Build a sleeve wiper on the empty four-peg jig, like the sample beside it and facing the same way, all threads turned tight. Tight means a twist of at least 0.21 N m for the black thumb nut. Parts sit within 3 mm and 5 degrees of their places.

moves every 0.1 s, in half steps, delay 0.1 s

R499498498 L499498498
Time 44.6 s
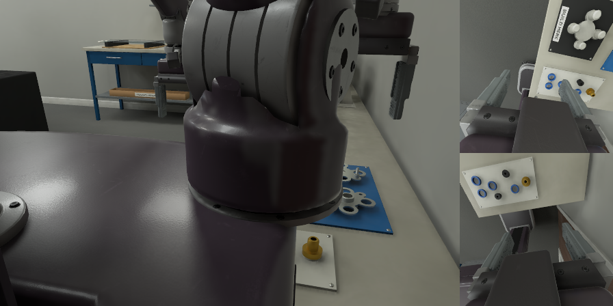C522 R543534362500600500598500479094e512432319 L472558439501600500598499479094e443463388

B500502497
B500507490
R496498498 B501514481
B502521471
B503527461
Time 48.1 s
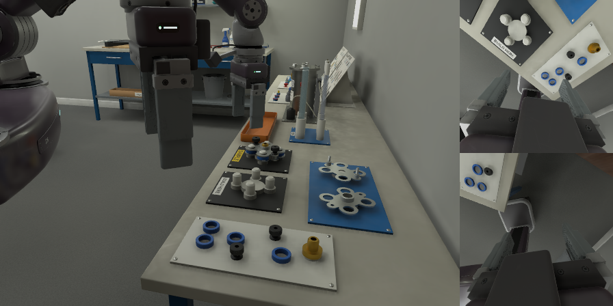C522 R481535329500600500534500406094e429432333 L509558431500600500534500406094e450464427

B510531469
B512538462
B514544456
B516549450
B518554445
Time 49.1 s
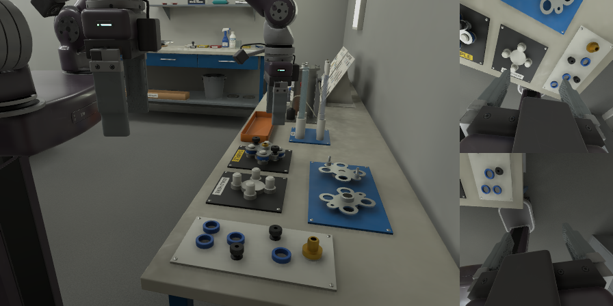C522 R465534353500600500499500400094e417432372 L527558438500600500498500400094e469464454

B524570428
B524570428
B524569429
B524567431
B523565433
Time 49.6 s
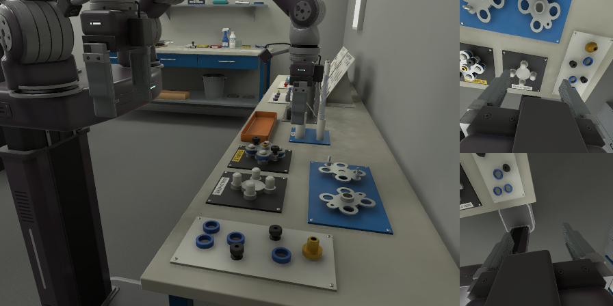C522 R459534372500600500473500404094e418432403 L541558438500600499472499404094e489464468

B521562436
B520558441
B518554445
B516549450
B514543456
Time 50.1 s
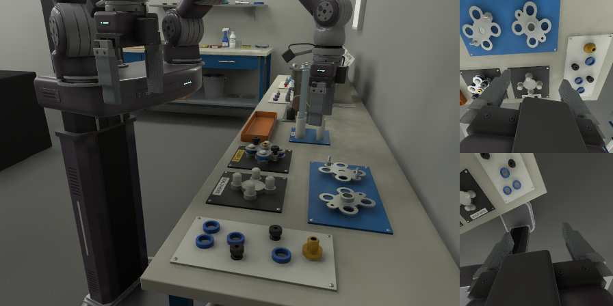C522 R459534389500600500453500412094e425432428 L553558435500600499452499412094e509464476

B512537463
B509530470
B507522477
B505515484
B502508492
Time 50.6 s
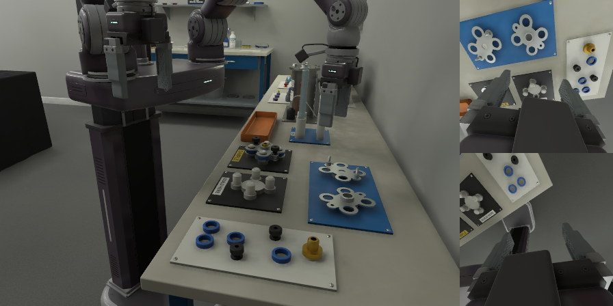C522 R460534398500600500443500418094e432432442 L559558433500600499442499418094e521463479

hold
hold
hold
hold
hold
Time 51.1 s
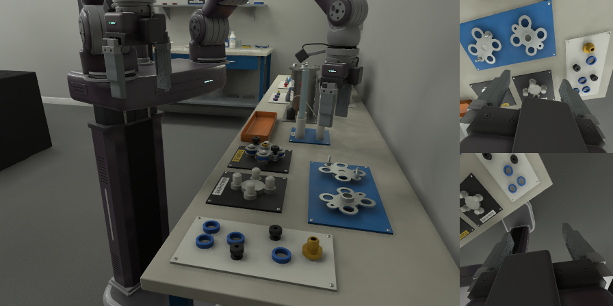C522 R459534398500600500442500419094e432432444 L558558432500600500441500419094e523463479

hold
hold
hold
R498504501 L498504501
R499516503e502518499 L499516503e500518500
R499532503e500536500 L499532503e500536500
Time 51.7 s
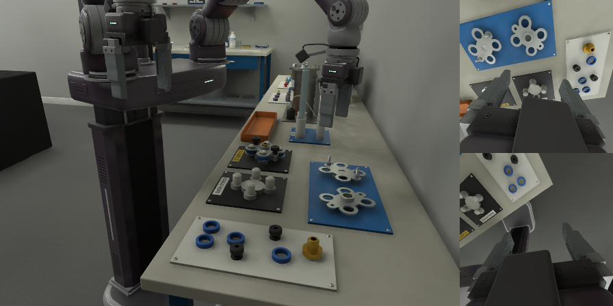C522 R459535398500600500442500419094e433432443 L559558432500600499441499419094e523464479

R499544503e500546500 L499546503e500548500
R499552503e504546492 L498552501e502550496
R499548503e504544495 L498548501e502546496
R498542501e501542497 L499542503e502542499
R498538501e500542500 L499536503e500542500
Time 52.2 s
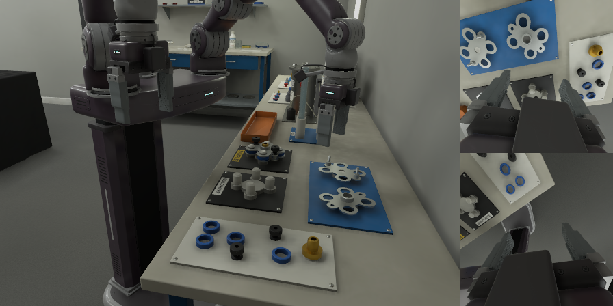C522 R460547398500600500442500419094e433443443 L559570432500600500441500419094e523475478

R499540503e500544500 L499538503e500544500
R499536503e498544504 L498536501e498542501
R499526503e496538508 L499526503e499536503
L499510503
hold
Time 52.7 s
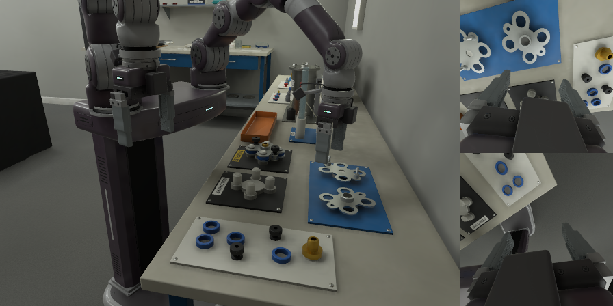C522 R460557398500600500442500419094e433454443 L559580433500600500441500419094e523485479

hold
hold
hold
R512512500500496500460 L507506514500504500500
R526526495500492500460 L515516531500508500500
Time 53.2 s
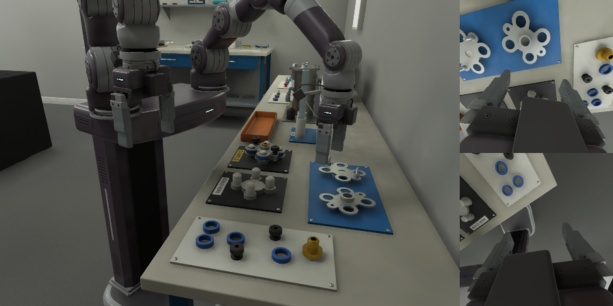C522 R460557398500600500442500419094e433454444 L559580433500600500441500419094e523486479

R547548491500488500460 L528532553500512500500
R563566487500484500488 L539544570500516500500
R577578486499480498500 L548552584500520500500
R583582484499478498500 L550554591500524500500
R584584483499476498500 L552550597500524500500
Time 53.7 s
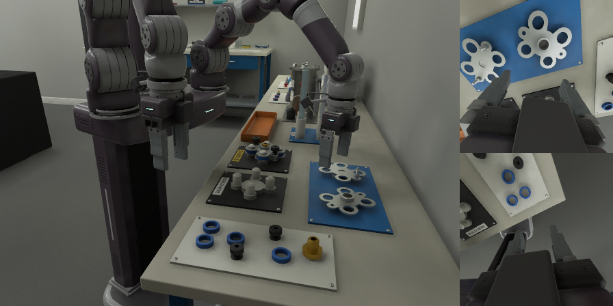C522 R473571395499600501452500412050e445460430 L567590447500600499432499427094e529487484

R584586483499476498500 L551540600500524500500
R586584482498476497500 L552528597502524499500
R591580481498476497500 L548518591502522499500
R598564479498472497500 L536508570502518499500
R606548476499470498500 L525504546502512499500
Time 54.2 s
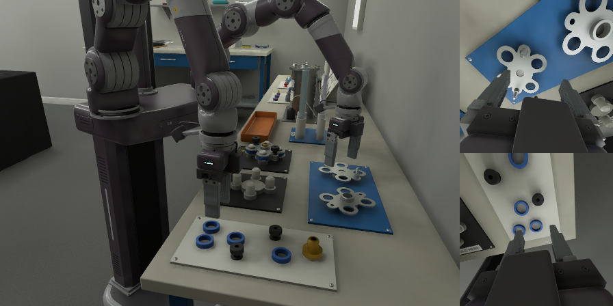C522 R496593390499600500472500404050e467478416 L581600471499600500418499443094e540491496

R608532475499470498500 L513500523
R602522476501472497500
R579512482499478496500
R553508489498486497500
R527502494498492497500
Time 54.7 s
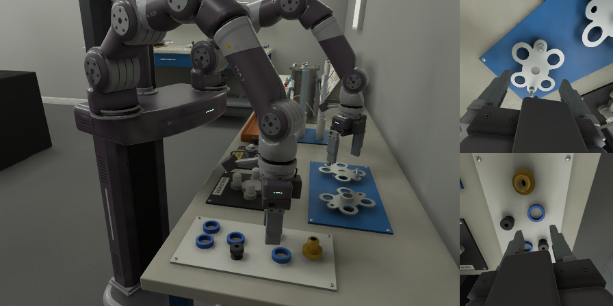C522 R521602385499600501496501400050e482495413 L585600477500600500415500448094e542492499

hold
hold
hold
hold
hold
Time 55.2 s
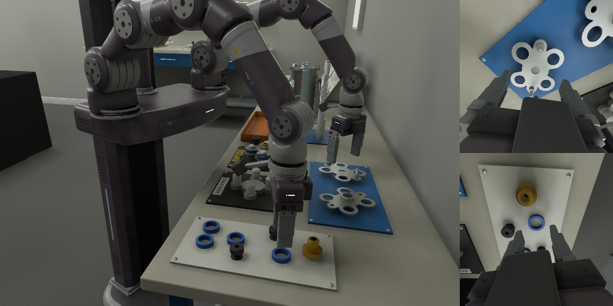C522 R525602384500600500500500400050e484497413 L584600477500600500415500448094e542492499

R497496499
L497496502
hold
hold
hold
L500514500
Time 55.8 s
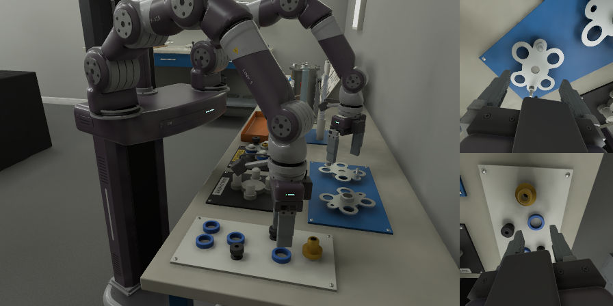C522 R525602384500600500499500400050e484496413 L584600478500600500415500448094e542491499

L501530502
L501546502
L499554503497500499500
L500548500
R497498502 L498534501
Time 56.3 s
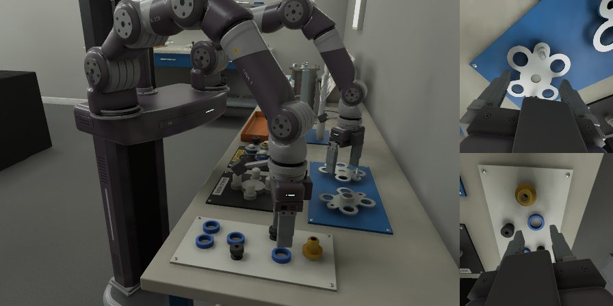C522 R525602384500600500499500400050e484496413 L585610478500600500415499448094e545498498

L498518501
hold
hold
hold
L497498499500500500476
hold
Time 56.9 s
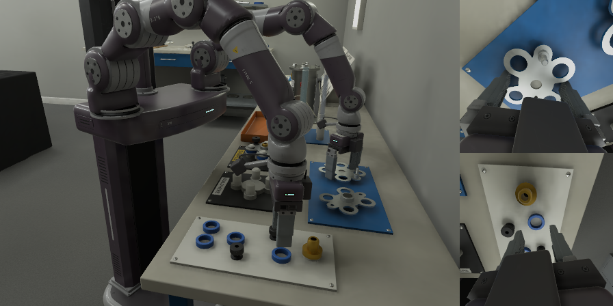C522 R525602384500600500499500400050e483496413 L585614478500600499415500448094e547502498

hold
hold
L498488501
L498470501
R498498501 L494442499
L485412495
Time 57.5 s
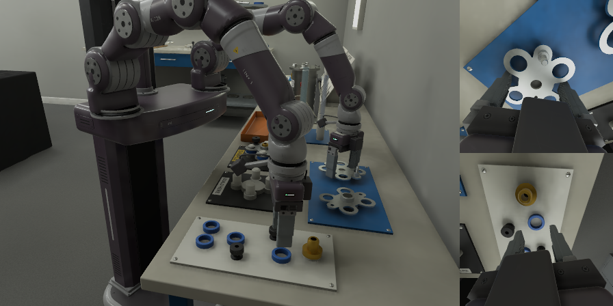C522 R525602384500600500499500400050e483496413 L585612478500600499415499448089e546500498

L455418486
L414452475
L383484464
L374494461
L374498461501500502500
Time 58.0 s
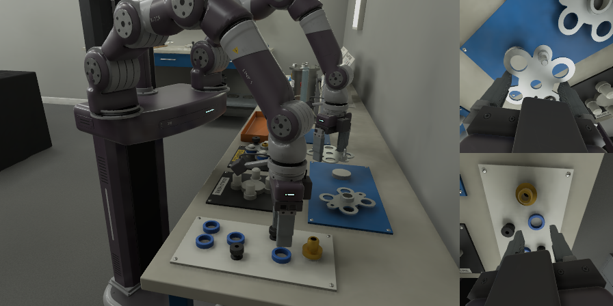C522 R525602384500600500499500400050e483496413 L569598473501600499415500448089e534484496

L375500463
L375504463
L374510461
L377516461
L383518464
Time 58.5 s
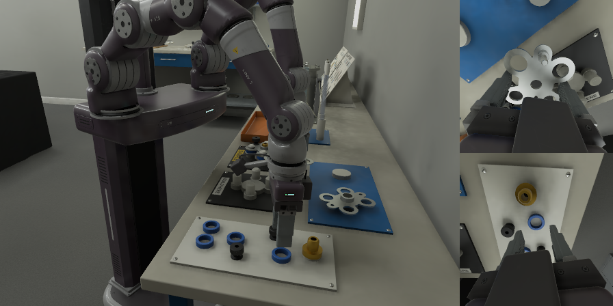C522 R525602384500600500499500400050e484496413 L537599463501600500415501447089e517479487

L402516471
L427512481
L457506490
L481502496
hold
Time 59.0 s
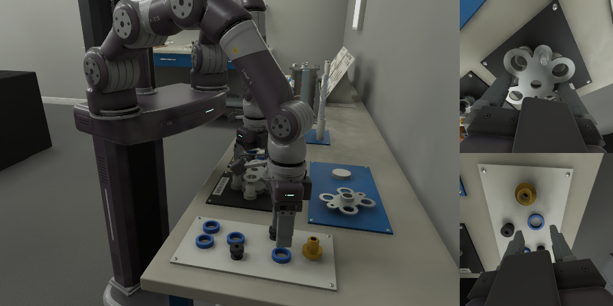C522 R525602384500600500499500400050e484496413 L515603456500600500415500448089e505480479

hold
hold
R499510503 L502508503
R501524502 L503518505
R501538502 L502524503
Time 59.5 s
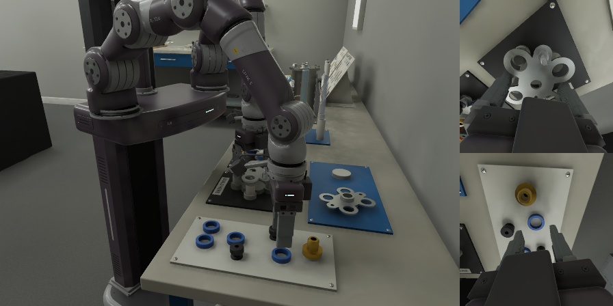C522 R525603384500600500499500400050e484497412 L515604456500600500415500448089e505481478

R501546502 L501524502
R499542503500500500500 L499526503
R499530503 L498524501
R499514503 L498522501
L498520501
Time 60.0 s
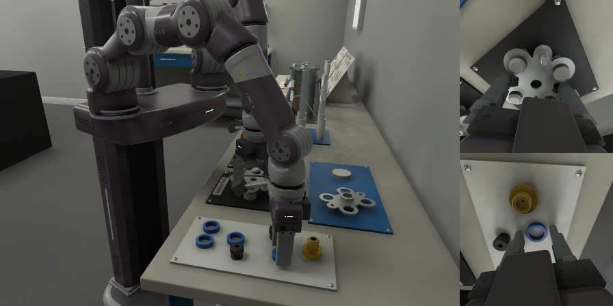C522 R525613384500600500499500400050e486505411 L515611456500600500415500448089e507487475

R498498501 L499512503
hold
hold
hold
hold
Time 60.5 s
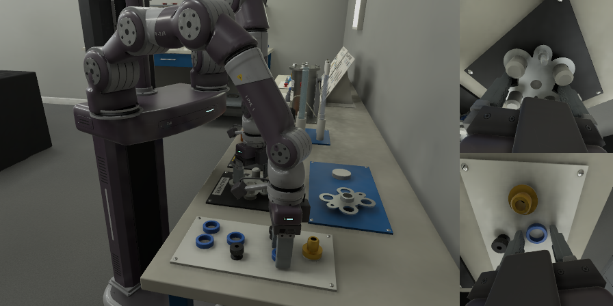C522 R525614384500600500499500400050e487505411 L515614456500600500415499448089e508489473

hold
R499496503 L501500502
hold
hold
R501498502
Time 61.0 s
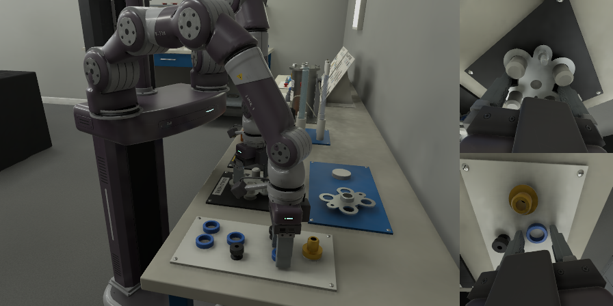C522 R525614384500600500499500400050e487505411 L515614456500600500415499448089e508489473

hold
R499498503500500500477 L498502501501500497510
hold
R498498501 L497502499500500500500
hold
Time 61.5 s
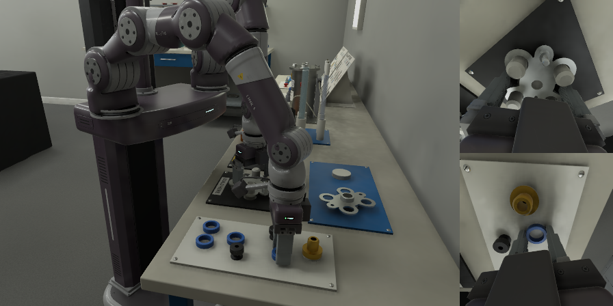C522 R525614384500600500500500400037e487505411 L515614456500600500415500448094e508490473

R498494501 L499496503
R498478501 L499482503
R499456503 L499462503
R498424511500498500500 L499432503
R494406530500494500500 L502406506
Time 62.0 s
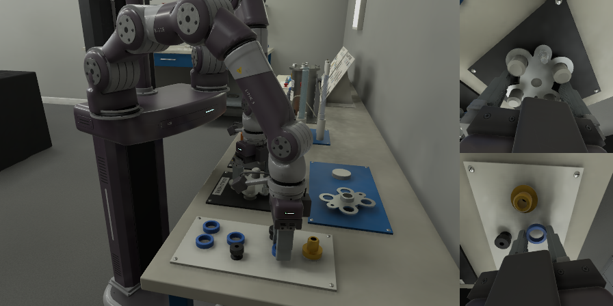C522 R525610384500600500499500400037e486502411 L515611456500600500415500448094e507487475

R484430570501482502500 L513398523
R477468611501472502500 L526408547
R474492632501466502500 L544444579
R474498635501464502500 L560480602
R472502633501464502500 L566498615
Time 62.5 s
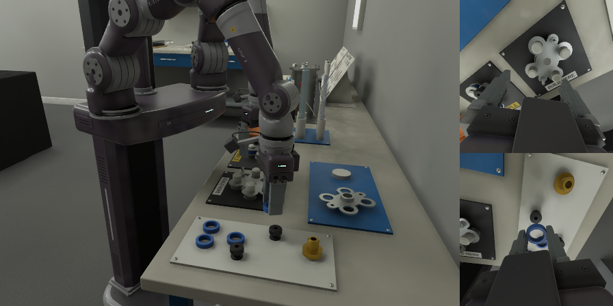C522 R521596404500600499517499401037e482485425 L521589465500600499415499448094e505469492

R472502633503466501500 L567500616
R470502630503466501500e496488541 L565498618e548492559
R471502620503468501500e499484568 L564498616e529494533
R478504594500476500500 L564500611
R484504563500484500500 L559500605
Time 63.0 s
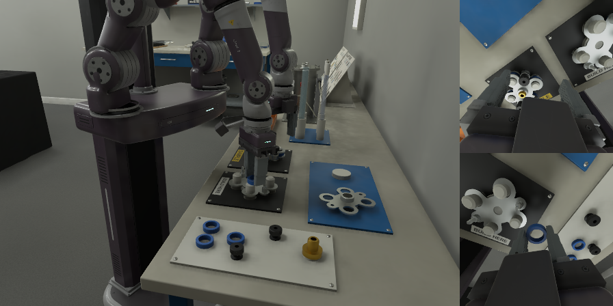C522 R514597437500600500546500411037e481479443 L538589494500600499415499448094e517467508

R492502532503490501500 L547498582
L531498554
R498498501 L513500527
R497498499
L498498504
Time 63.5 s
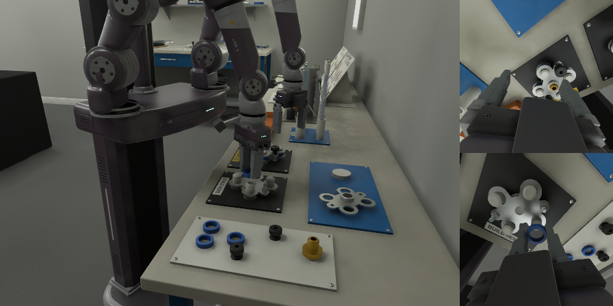C522 R513597446499600500553501415037e481478448 L549589512500600499415499448094e523467519

hold
hold
hold
R497500499 L499498498
hold
hold
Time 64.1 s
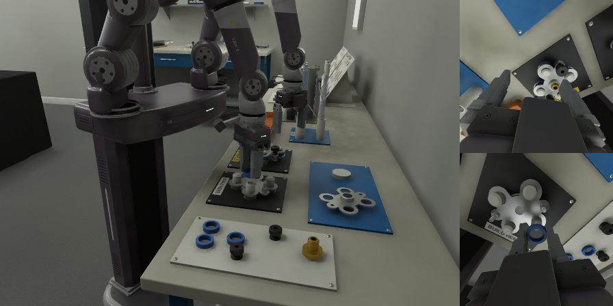C522 R513597446500600500553500415037e481478448 L549589513500600500415500448094e523467519

R497498499 L497496499
hold
L497498499
R498508501
R501522502
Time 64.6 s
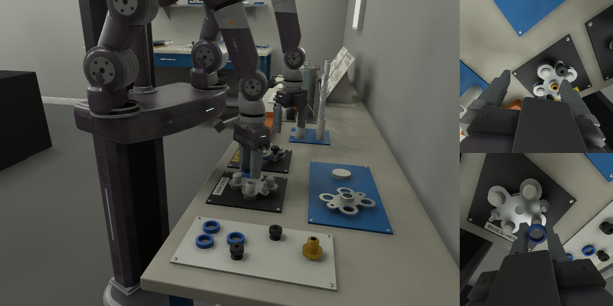C522 R512598446500600500553500415037e481478448 L549589512500600500415500448094e522467519

R503536501499500498500
R500542500
R497540499
R497534499
R498524501
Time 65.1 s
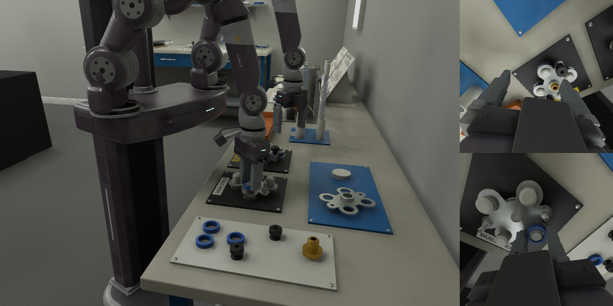C522 R513607446500600500553500415037e486485448 L549589512500600500415500448094e522467519

R498512501
hold
hold
R497502499500500500510
R497502499500500500509
hold
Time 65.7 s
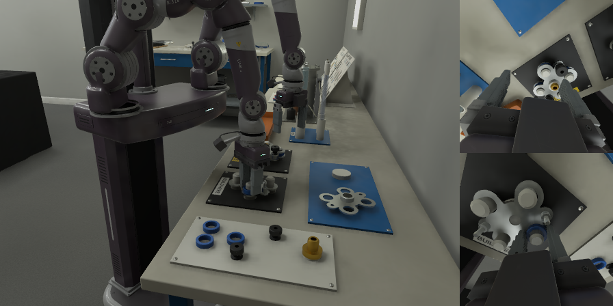C522 R513610446500600500553500415048e488488448 L549589512500600500415500448094e523467519

hold
R497488499
R497472499
R493452493
R483436478
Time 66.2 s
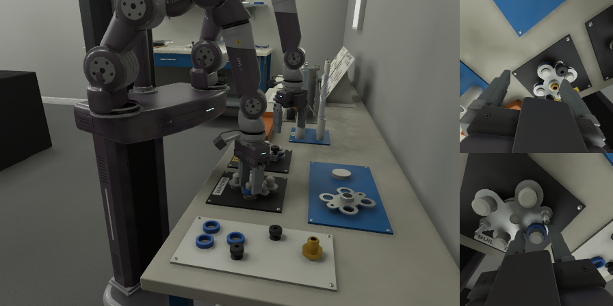C522 R513608446500600500553500415046e486486448 L549589512500600500415500448094e522467519

R468442452500498500500
R450468423500494500500
R435494404500494500504
R431506399500494500500
R434512402498494501500
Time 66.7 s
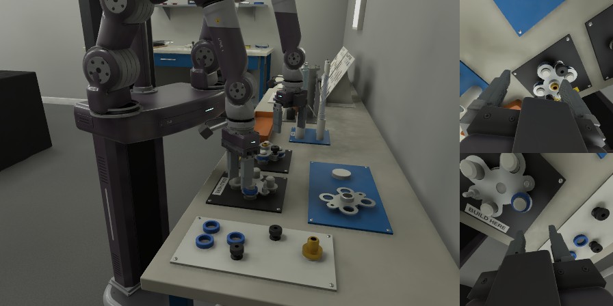C522 R504597431501600500555500417046e476477438 L549589512500600500415500448094e523467519

R437516407498494501500
R446518425498494501500
R462514446
R476510468
R488504486498498501500
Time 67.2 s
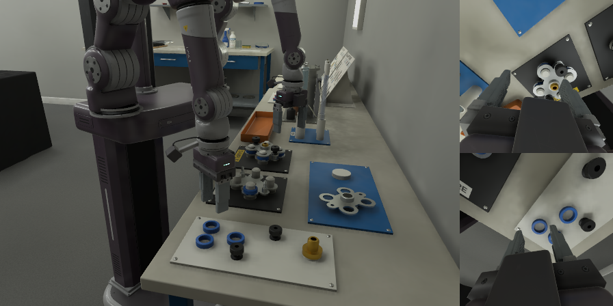C522 R490601410501600501559500420050e470479423 L549589512500600500415500448094e522467519

hold
hold
hold
R497512499
R497526499
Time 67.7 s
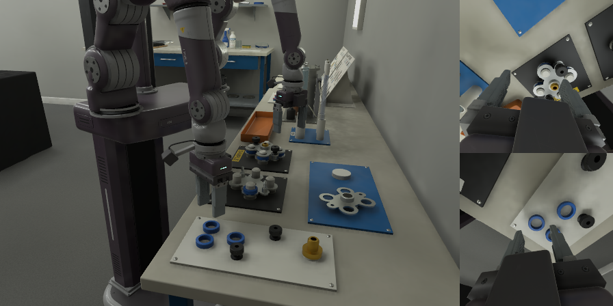C522 R489602408500600500560500420050e469479422 L549589512500600500415500448094e522467519

R497538499
R497546499
R498542501
R498530501
R498514501
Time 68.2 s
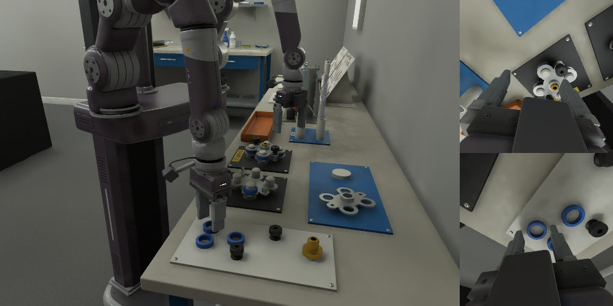C522 R488612408500600500560500420050e474487418 L549589512500600500415500448094e522467519

hold
hold
R498498501500500500477
hold
hold
hold
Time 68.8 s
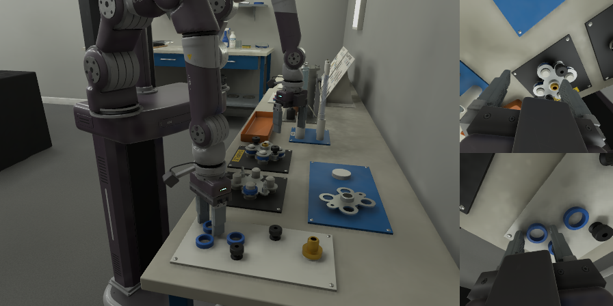C522 R488614408500600500560500420050e475489417 L549589512500600500415500448094e522467519

hold
hold
R500496500
R499482498
R498462501
R499434506
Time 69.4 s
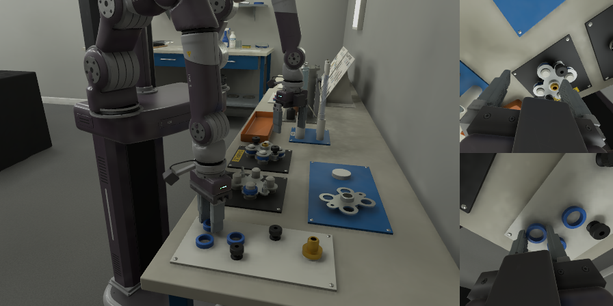C522 R489612408500600500560500420038e474488418 L549589512500600500415500448094e522467519

R503416515
R514432551500504500500
R527462588501506502500
R532486611501504502500
R535496618500504500500
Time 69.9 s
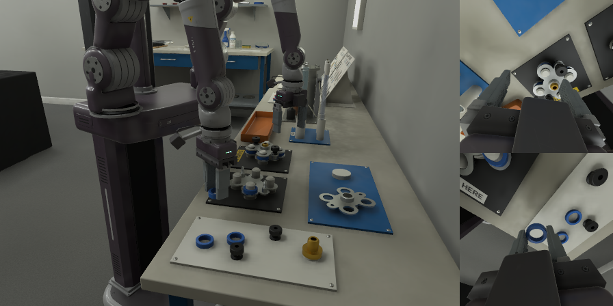C522 R492597420500600499558499418038e470475430 L549589512500600500415500448094e522467519

R533500619502506499500
R535502618503506498500
R533504612504506499500
R529504603503506501500
R521502579
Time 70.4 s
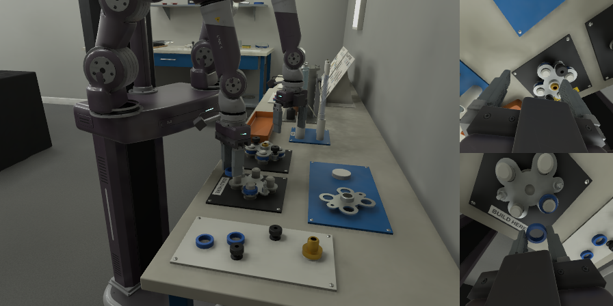C522 R501597450499600499554499416038e476475450 L549589512500600500415500448094e522467519

R513502553
R506502527
hold
hold
hold
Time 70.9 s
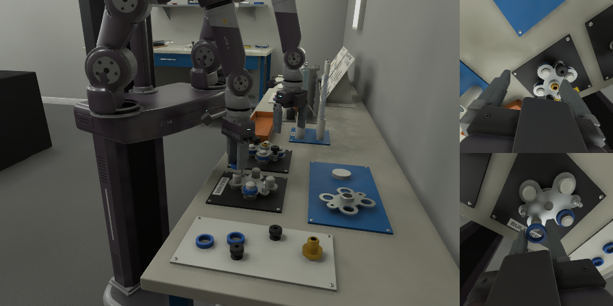C522 R504598460499600500553500415038e478477457 L549589512500600500415500448094e523467519

R497514499
R498530501
R498540501501500497500
R497540499
R497536499
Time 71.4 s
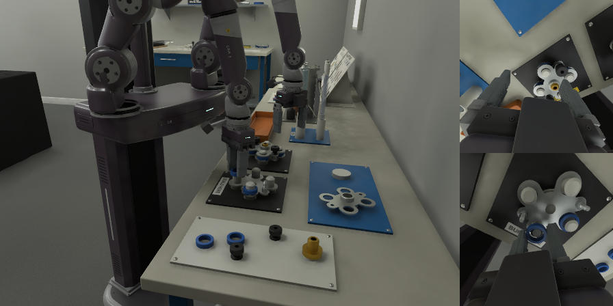C522 R504604460500600500553500415038e481481458 L549589512500600500415500448094e522467519

R497532499
R500518500
hold
hold
R498502501500500500510
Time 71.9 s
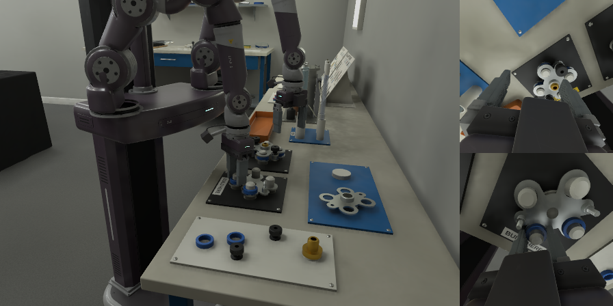C522 R504610460500600500553500415038e484486458 L549589512500600500415500448094e523467519

R498502501500500500508
hold
hold
R497494499
R497478499
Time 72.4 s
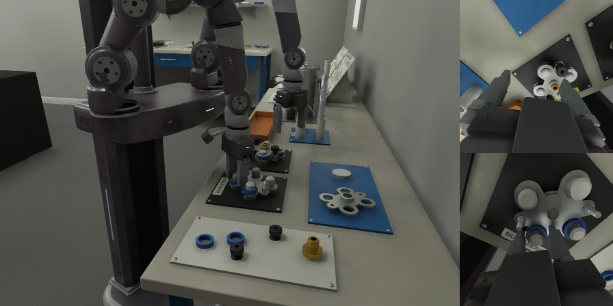C522 R504610460500600500553500415046e485486458 L549589512500600500415500448094e522467519

R497460495
R498444475500498500500
R496438447500494500504
R493456413500490500500
R493482387500488500500
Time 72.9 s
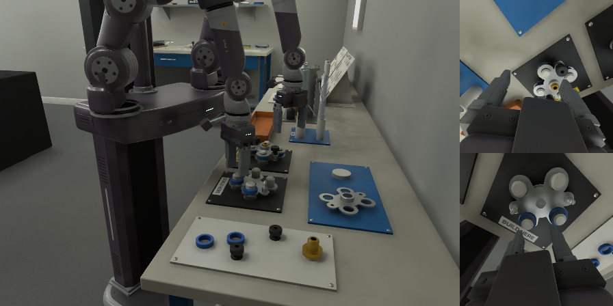C522 R504598453501600500555500417050e478477454 L549589513500600500415500448094e523467519

R493498373498486501500
R494502370498484501500
R494506370498484501500
R492512371497484499500
R491516377497486499500
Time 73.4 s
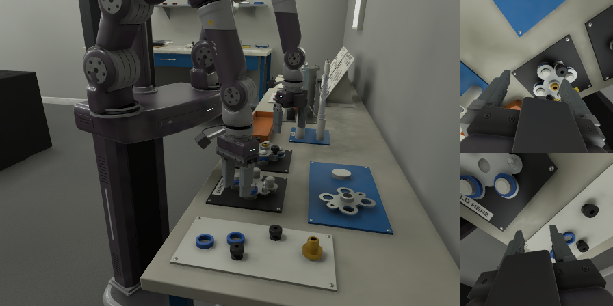C522 R503598420500600501566501425050e475478433 L549589512500600500415500448094e522467519

R493518387497488499500
R495514412497490499500
R495510441498492501500
R497504471
hold
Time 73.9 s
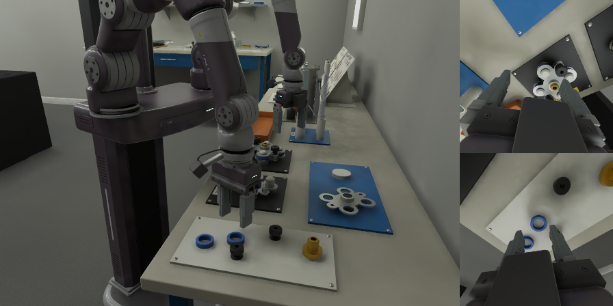C522 R502602397500600501573501431050e474484418 L549589512500600500415500448094e522467519

hold
hold
hold
R498512501
R498526501
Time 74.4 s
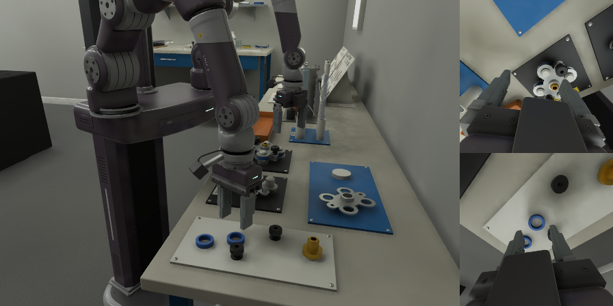C522 R502602397500600500573500431050e474484417 L549589512500600500415500448094e522467519

R500538500499500498500
R499546498
R497542499
R498530501
R498516501
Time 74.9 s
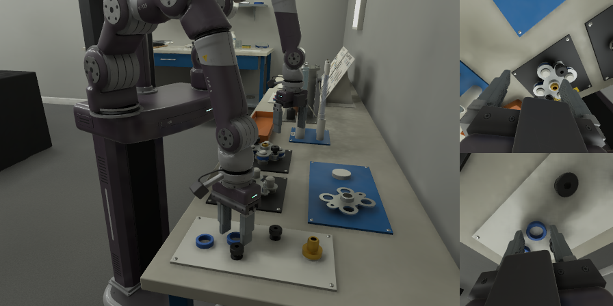C522 R502613397500600500573500431050e478492414 L549589512500600500415500448094e522467519

hold
hold
hold
R498498501500500500477
hold
hold
